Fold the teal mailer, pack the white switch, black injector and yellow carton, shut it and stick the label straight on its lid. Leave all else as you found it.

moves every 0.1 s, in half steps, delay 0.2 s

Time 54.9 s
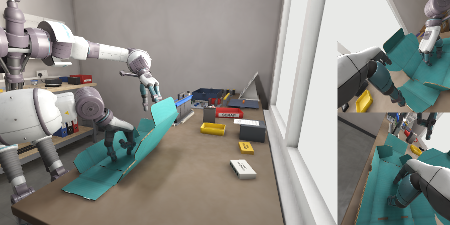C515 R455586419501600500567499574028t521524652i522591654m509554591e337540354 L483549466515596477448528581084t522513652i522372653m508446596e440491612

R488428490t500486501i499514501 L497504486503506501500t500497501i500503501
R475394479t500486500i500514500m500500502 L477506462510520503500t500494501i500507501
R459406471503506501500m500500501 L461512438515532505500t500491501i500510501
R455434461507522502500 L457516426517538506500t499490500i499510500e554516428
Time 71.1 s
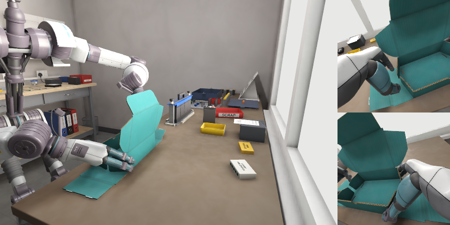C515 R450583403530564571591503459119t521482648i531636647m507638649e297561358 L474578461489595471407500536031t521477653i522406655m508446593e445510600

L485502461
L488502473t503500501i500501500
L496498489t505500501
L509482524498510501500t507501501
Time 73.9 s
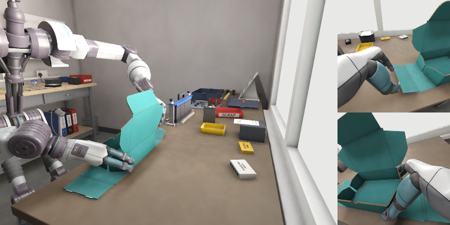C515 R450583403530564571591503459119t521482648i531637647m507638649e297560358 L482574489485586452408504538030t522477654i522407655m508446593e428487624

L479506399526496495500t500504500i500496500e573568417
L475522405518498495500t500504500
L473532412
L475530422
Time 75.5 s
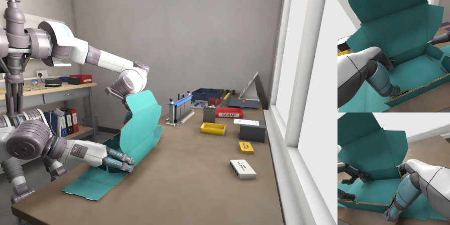C515 R450583403528564572592504460119t518484648i530639646m507640648e297560358 L466579441488595472407500537037t521481653i522403655m508446593e452517583

Rt499514504 L533464586t499484497i502516497m500501496
L532462590497500499500t500482497i502518497m500500496e464434586
L530472591494504496500t499504501i499495501m500500503e455432590
L525482589491506493500m500500503e448434588
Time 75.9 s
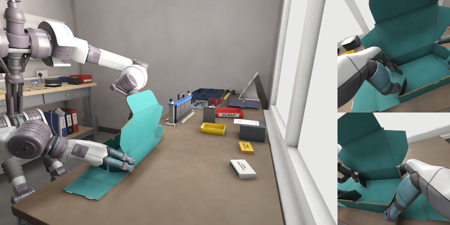C515 R450583403529564571591503460119t519483648i530639646m507640648e297560358 L471574455489595471407500536017t522469652i523416653m509446590e447507598

L515492563494506496500e461458560
Lm500499501
hold
L502502495500500500500t500501500
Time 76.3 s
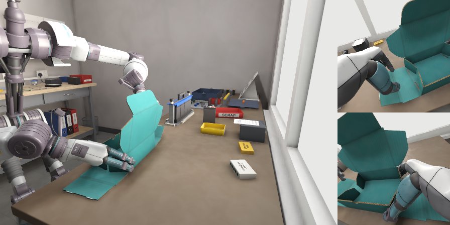C515 R450583404529564571591503459119t519483648i530639646m507640648e297560358 L476570470492594467408506539027t521475653i522409655m509446592e440498611

Rt498515503m499493502
hold
R500500500500500500500
hold
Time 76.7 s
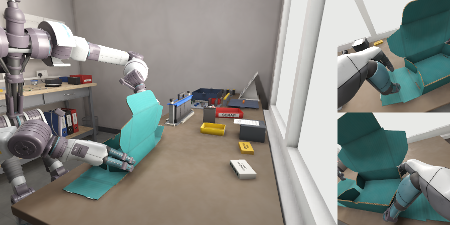C515 R450583403529564571591503459119t519483648i530639646m507639648e297560358 L476570469491594467408505540029t521476653i522408655m509445593e440498611

hold
hold
hold
L496502491
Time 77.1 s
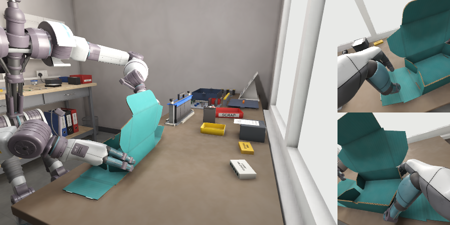C515 R450583403529564571591503459119t519483648i529638646m507639649e297560358 L476570469491594467408505539029t521476653i522408655m509445593e440498610

R497504499499500503500t497512503i500493503m500494501 L496502489
Rt497511503i501494503 L505496519497502499500
R497504499501500502500m500495501 L517490562493504494500
Rt497511502i500494502 L524490591490506491500
L523498594486508492500t500499500i500501500
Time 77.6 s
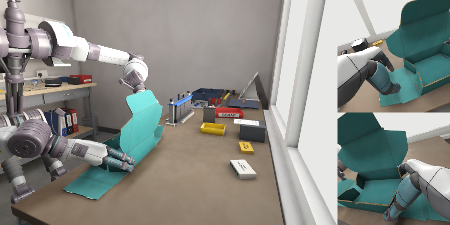C515 R450583403529564571591504459119t518483648i530639646m508639649e297560358 L476570469491594467409506540029t521476653i522408655m509445593e439498611

Rt498510502i499495502 L520522576477502502500
R502504499 L515546556470496511500
L507558536470494516500
L505556524471494515500
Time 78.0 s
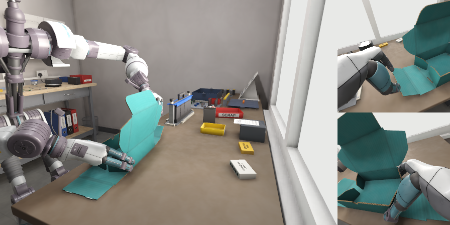C515 R449583403529564571591504459119t517483648i530639646m508640648e297560358 L481571487493589455410514541028t521475653i522408655m509445593e427486625

L501548513477496513500
L498530507488498507500
hold
hold
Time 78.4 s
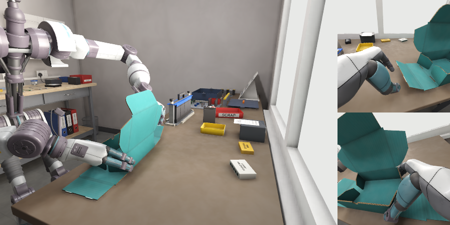C515 R450583403529564571591504459119t517483648i530640646m508640648e297560358 L481581491486579441408512537028t521475653i522409655m509445593e426487626

hold
L502500499
hold
hold
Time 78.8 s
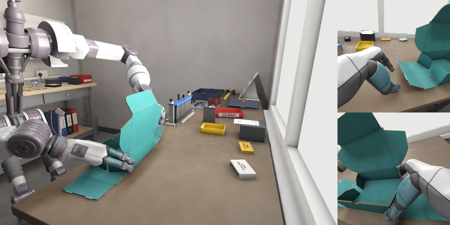C515 R450583403529564571591504459119t517483648i530640646m508640648e297560358 L481582491486578439407512536028t521475653i522409655m509445593e426487626

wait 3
Le494508502
hold
hold
Le493510505
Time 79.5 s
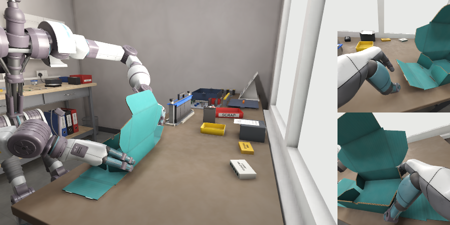C515 R450583403529564571591504459119t517483648i530639646m508640648e297560358 L481582491486578439408512536028t521475653i522409655m509445593e426487626

hold
Rt500510502
Le494510502
hold
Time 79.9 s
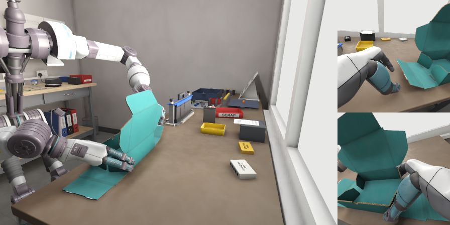C515 R450583403529564571591504459119t517483648i530640646m508640648e297560358 L481582492486578440407511536028t521475653i522409655m509445593e425489626

hold
Le494514502
hold
Le489516506
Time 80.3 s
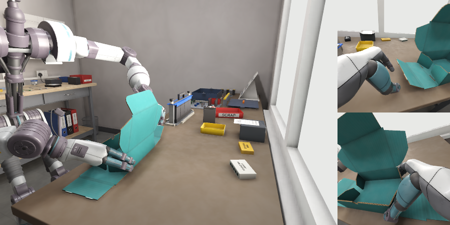C515 R450583403529564571591504459119t518484648i530640646m508640648e297560358 L482582491486578439407512536028t521475653i522409655m509445593e424491627

hold
Le491516504
L501500497e491518504
Le487524505
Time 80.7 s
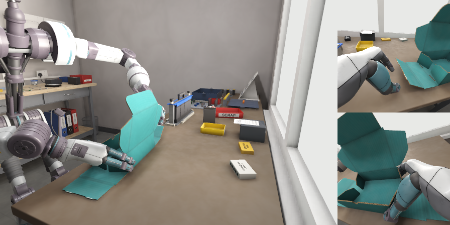C515 R450583403529564571591504459119t518484648i530640646m508640648e297560358 L481582491486578439407511536028t521475653i522409655m509445593e423493628

Le487524505
Le487522505
Le487520505
Le486524503
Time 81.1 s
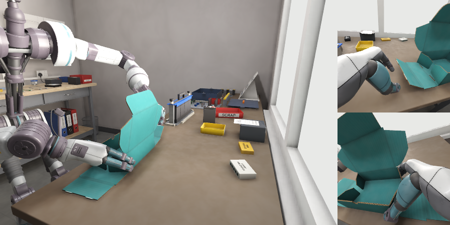C515 R450583403529564571591504459119t518484648i530640646m508640648e297560358 L481582491486578439407512536028t521475653i522409655m509445593e420498629

Le484528504
Le482530505
Le482528505
hold
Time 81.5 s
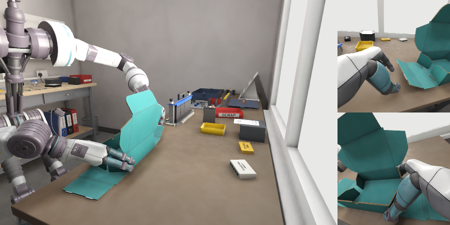C515 R450583403529564571591504459119t518484648i530640646m508640648e297560358 L481582491486578439407512536028t521475653i522409655m509445593e418501630

hold
hold
Rt498511503 L485510478495498510500
Rt498513503i499493502 L470518456494496519500
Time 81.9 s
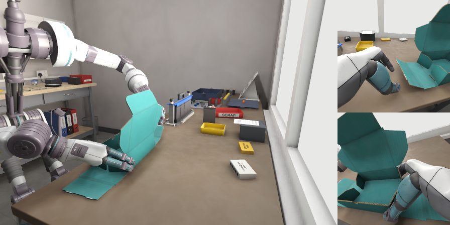C515 R450583403529564571591504459119t518484648i530640646m508640648e297560358 L481582491486578439407512536028t521475653i522409655m509445593e415505630

Rt499515504i500491504m499492503 L465516441494496517500
L470504437497498510500
L475488439
L479470444t500501500
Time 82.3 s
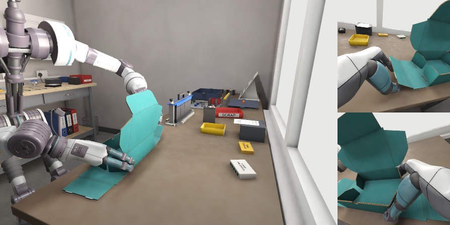C515 R450583403529564571591504459119t518483648i530639647m508639649e297560358 L475584482480574436406503534028t521475653i522409655m509445593e416513627

L477464445504496488500
Rt499512503i499494502m499495501 L473470446507492474500
Rt500504501i500498501m500498500 L469474446512488459500
Rt500500499i500501500m500501500 L468474450518486451500t500502500i500498500
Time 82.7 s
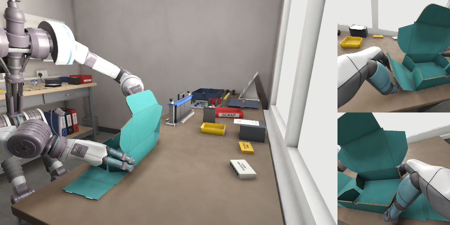C515 R450583403529564571591504459119t518483648i530639647m508639650e297560358 L470578470487577438405509531028t521476653i522408655m509445593e412533620

Rt500499500i500501500m500501500 L472468453523486447500
Rt500499499i500500499m500501499 L475466456528488449500i500498500
Rt499499500i500500499m500501499 L480468463527498453500
Rt499498499i500502498m500503497 L484476468526514460500i500498500
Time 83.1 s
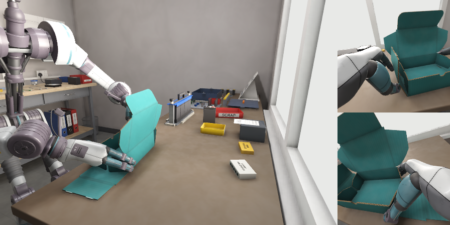C515 R449583403529564571591504459119t518480647i531642646m508641649e297560358 L466573461521584450411537526031t521477653i521406655m509445593e402557606

Rt499498499i500502498m500502498 L491486476520532469500t501501500e547458512
Rt498499499 L497492482517546477500i500499500
Rt498500499 L501498485514556482500
L499500481514560486500t500498500i500501500
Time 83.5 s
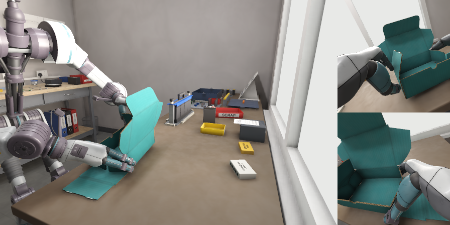C515 R449583403529564571591504459119t515478646i529646642m508643646e297560358 L464569456534584458429552547033t521478653i521404655m509445593e410552606

Rt504501500i502497502 L499504479513558495500t500499500e572396522
Rt509501501i503495503 L498504477516556503500t500493500i500505500m500500499e570408505
Rt512502502i504494504 L496506478515554505500t501486498i501509499m500501496e566422492
Rt510503503i504493504m500499501 L496504478513550506500t500499500i499492502m500500501e561430486
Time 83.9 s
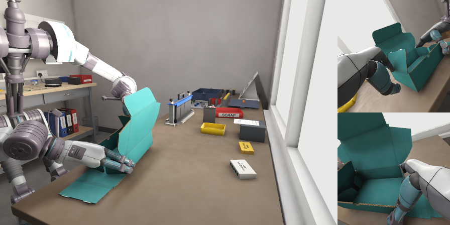C515 R449583401529563572591505459119t509477643i528648641m508644646e296559357 L465569454524587457454549574025t522476653i523416653m509445593e423532611

Rt509504503i503493504 L497506480511544507500t500502500i498487503m500500502e554442479
Rt509506504 L499506481513542506500t499502501i498488504e550458473
Rt510507504i503492504 L499510481512540504500i498490503e541482467
Rt512508505 L499512481514540503500t500491499i499496502m500500497e536498461
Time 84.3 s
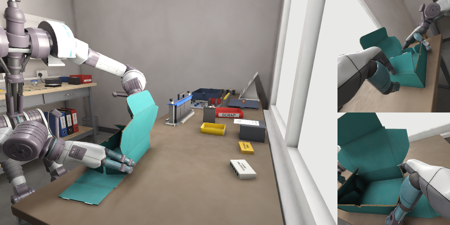C515 R449583401527563572592505461119t511475643i530646642m508643647e296559357 L466569452512591460475541588016t522473653i524427651m509446593e432522609

Rt513509505i503492504 L502516482518544502500t500497500i498486504m500500499e537510452
Rt514509505i502493503 L503522484522552502500i497482505m500500501
Rt515510505 L504528483525556503500i496477506m500500502
Rt517511505 L506532483527558503500t500501500i496473506
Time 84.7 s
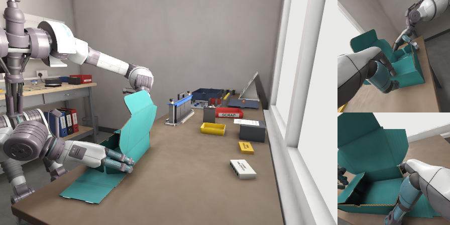C515 R449583402528563572592505461119t514475644i532644644m508643647e296559357 L467569451503595469502531595008t521467653i525432650m509446592e439518603

L503534486522544500500i495470507
Rt514511505i500494503 L500534489i495467507
Rt512512505i499495503 L498534494504506500500i494463507
Ri498495502 L498536494i494459507
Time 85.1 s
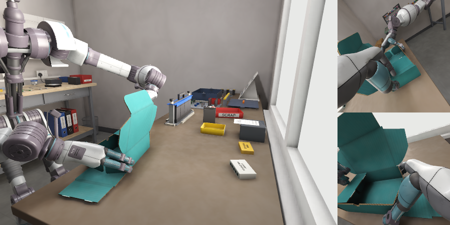C515 R448583401528563572592503461119t519476645i533643644m508643647e296559357 L468569449494598483534518592009t521469653i525432649m509446593e448523587

Rt511512505 Li494456506
Rt512512505i498494502 Li494454505
R508504510499504503500t512513505 L498526494i493453504
R503502503499502503500 L499508498500500500500t500499500i493453504
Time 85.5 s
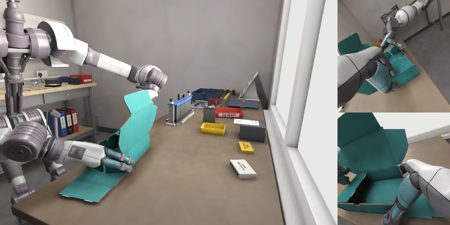C515 R448583402528563572592503462119t518477645i531643644m508643647e296559357 L468568450494598483535518592010t521469653i525430651m509446593e448523587

R504500499498498501500 L493502494493498503500t500500501i493452502
R504500499496494501500 L480504482481496507500t500499500
R502504495494492502500t505508503 L473514480481490507500t500501500i498479497
R501500487496490501500t500504502 L475514484485484506500i500496500
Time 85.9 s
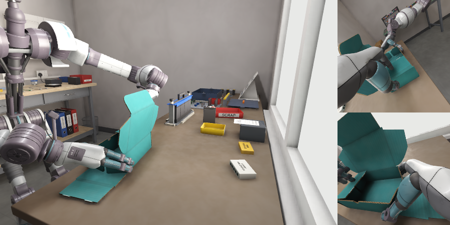C515 R448583401525563574594502466119t528484648i530642644m508643647e296558356 L467568449492597478534524591033t521468654i519384654m509446593e446524589

R500500489498492501500t499502501 L477518485502484499500t500501500i502499500
Rt495501500i500497502 L482524487521492494500t500495499i503506501m500500499
Rt493501500 L488520490525498493500t501492499i503509502m500500497e524488472
Rt494500499i501498501 Lt501491498i502510502m500501496
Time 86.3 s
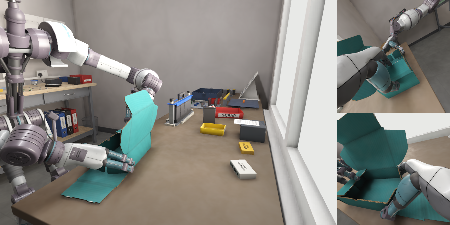C515 R448583399521564574596502470119t527484649i530641644m508643647e298557355 L463571446494597477526523594037t521470653i520379654m509446593e445525590

Rt493500500 Lt501490498i501510502m500500496
Rt497499500i501499501 Li501508501m500500496
Rt497498500i502499501 Lt500492499i500506501m500500496
Rt497499499i502499500 Lt500491499i500506501m500500496
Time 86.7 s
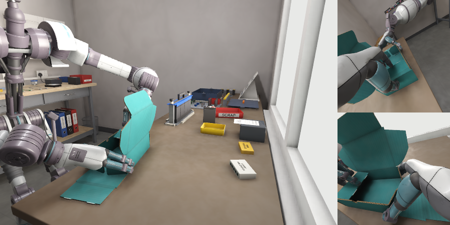C515 R448583399521564574595502470119t520482648i530641645m508643647e298557355 L462573446496599483526517595029t522467653i521387655m509446589e447523588

Rt497499499 Lt500491498i500506500
Rt496500499i501499500 Lt501491497i501506500m500499497
Rt497500499 Lt501490497i501506500
Rt498500499i501500501 Lt501489497i501507500m500499498
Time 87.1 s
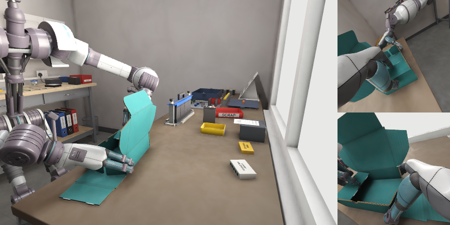C515 R448583399522564574595502470119t516479646i530642644m508643647e298557355 L462573446496599483526517595024t522463652i522393656m509445584e447524588

Rt500500499 Lt500489497i500507500m500500498
Rt502499500i501499501 Lt500488497i500508500
Rt503499500 Lt500486497i501509500m500500498
Rt503499501 Lt500486497i501509500
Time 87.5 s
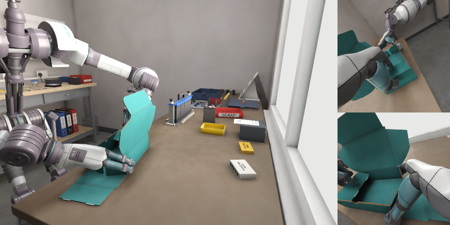C515 R448583399522564574595502470119t514480645i530644644m508643647e298557355 L462573446495599483526517595020t523461652i522396656m509445581e447524588

R500500504t503500501 Lt500484496i501509499m500499498
Rt503500501 Lt500481495i501511498
Lt500480495i500511498
Rt503502501i501497501 Lt500480495
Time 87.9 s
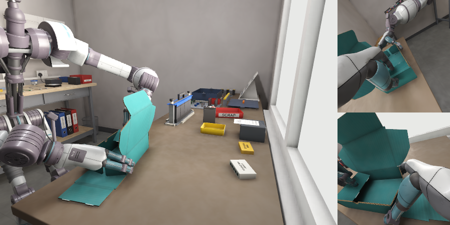C515 R448583398522564574595502470119t516477646i530645643m508643647e297557355 L462573446496599483526517595012t523457652i523404655m509444579e447523588

Rt504502500 Lt501482495
Rt504503500 Lt501486496i501501500
Rt503503501i502496502 Lt500491498i500496501
Lt500494498i500494500
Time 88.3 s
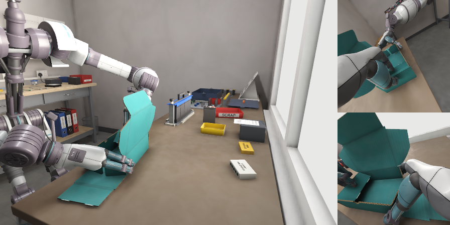C515 R448583398522564574595502470119t518478645i530645643m508643647e297557355 L462573446495599484526517595008t523454653i522407654m509444579e447523588

Lt499495499i499493500m500501501
Lt500495499m500501502
Lt500494498i500499500m500501504
Ri502495502 Lt501489497i501505500m500500503
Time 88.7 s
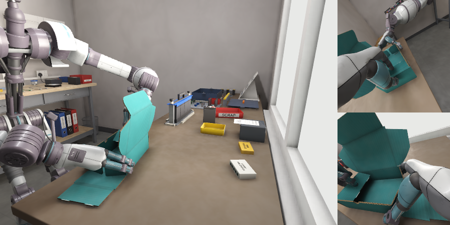C515 R448583398522564574595502470119t518478645i530645643m508643647e297557355 L462573446496599483526517595014t522457654i521400655m509445580e447523588

Lt500485495i501510499m500500501
R499502503 L502506499t501477492i502518498m500500499
R499502498t501503502 L503512501500498500500t502473490i502520498m500500498
Ri502496503 L502516499502496499500t502472490i502518497
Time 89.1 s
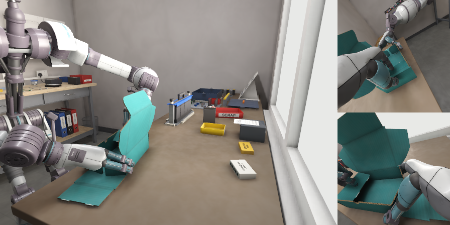C515 R448583398522564574595502470119t518478645i530643643m508643647e297557355 L462573446496599484526517595008t523455653i522406654m509445582e447523588

R501500502 L500518494506498498500t502473490i502516497m500500498
L499518492506500500500i502515497
L498518490t501478491i502515496m500499499
Rt502504501 L496516491502500499500m500499499
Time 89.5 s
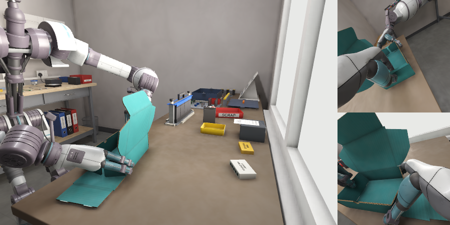C515 R448583397522564574595502469119t517477646i530645643m508643647e297556354 L463575447497599486524515596000t523444650i523416653m509445580e447523588

Ri502494503 L496514491
Rt503504501i502493503 L496514491i502509498
Ri503493503
Lt502479491
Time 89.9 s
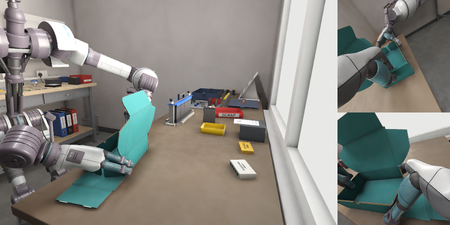C515 R448583397522564574595503469119t517479645i530644643m508643647e297556354 L463576447497599487524513596000t523443651i524420652m509444579e447524588

Rt502503502
Ri503494503 L496512491
Rt503503502
L496508489
L496506489
Ri503494503 L496504491
Rt504503501 L496502491
R501502513 L496500491
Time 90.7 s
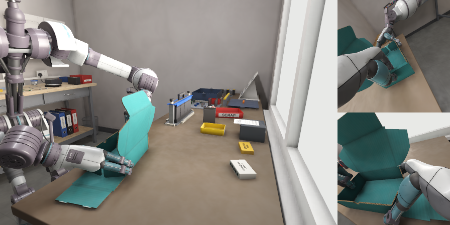C515 R448583396522564574595502469119t517478646i530644643m508643647e297556354 L463575447497599487524513596000t523443651i524420653m509444579e447524587

L496498491
hold
Rt502502501
hold
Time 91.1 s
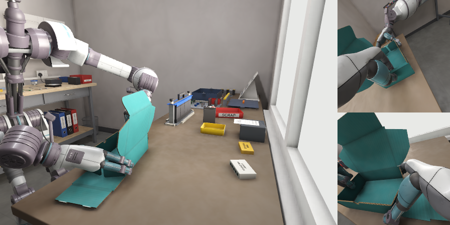C515 R448583396522564574595502469119t518478645i530644643m508643647e297556354 L463575447497599488524513596000t523444651i524420653m509444579e447524587

hold
hold
R499502496 L498500494t501480491i500507498
R495502482 L499500496t501486494i500504499
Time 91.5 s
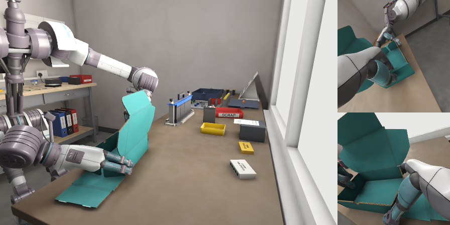C515 R448583396522564574595502469119t518478645i530644644m508643647e297556354 L463575447497599488524513596000t523444651i524420653m509444579e447524587

R496502484 L501500497t500496498i500502499
R499502492i501496502 L501500497t500502501i501502500
Rt500502501i500499501 L499502496t501503501i501502500
Rt499502501 L497506493t501502501i501501500
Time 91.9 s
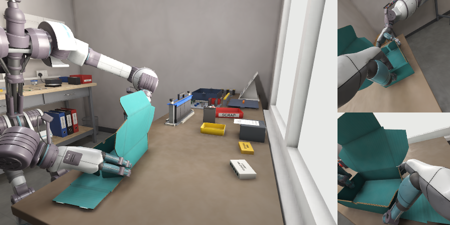C515 R447583394522564574595502470119t520478646i533639646m508643647e296556354 L463575446497599487524513596000t523443651i523417653m509444579e447524587

Rt498502501i499500500 L496510489
Ri499501500 L495512487t500499499
Rt498502500i499501499 Li500502499
Rt497502500i499501499 Lt501496498i500503499
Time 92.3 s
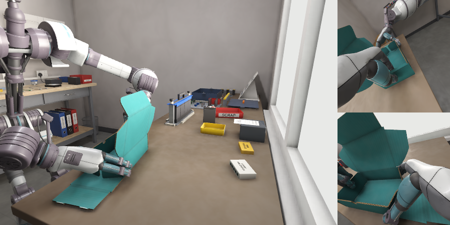C515 R447583394521564574595502470119t519479646i532641646m508643647e297555354 L462576445497599487524513596000t523449653i524416653m509444579e448525586

Rt498502500 Lt501494497
Ri500501499
Lt501493498
Rt500501500 Lt499501500i498496501m500502514
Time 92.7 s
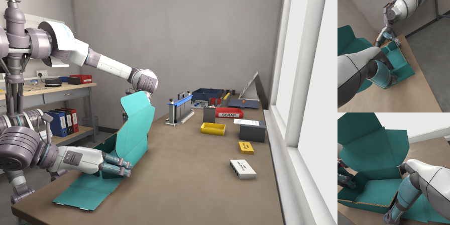C515 R447583394521564574595503470119t516480646i530643644m508643647e297555354 L462576444497599487524513596000t523449652i524417653m509444579e448525585

Lt499498500i499500501m500502511
Rt500501499i500501499m500501499 L499502498503500501500t500494498i500505500m500500504
Rt500497498i500505497m499504497 L501502497510502498500i501508499m500500496
Rt500495497i500506496m498504497 L502504495519502495500t501494498
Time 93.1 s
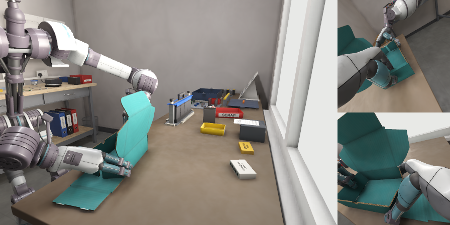C515 R447583394521564574595503470119t516481645i530644643m508643647e297555354 L462576444497599487524513596000t522450652i523415654m509446589e448526585

Rt501495497i500506496m498502498 L502502493525502493500t500497500i500502500m500500496
Rt501497497i500504497 L502502493526500495500t499500500i500499500m500500496
Rt503497499i500503499 L500502496516500496500t499501501i499498501m500499497
Rt505497499 Lt500502500i500498500m500499500
